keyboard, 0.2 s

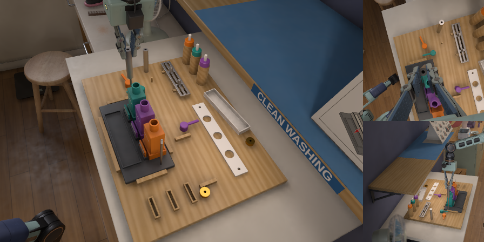R -106 436 579, -11 97 24, 91 0 42, 16. Base. Camera 671, 6 78 62, 100 -8 0

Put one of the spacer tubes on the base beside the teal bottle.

> f3 x7
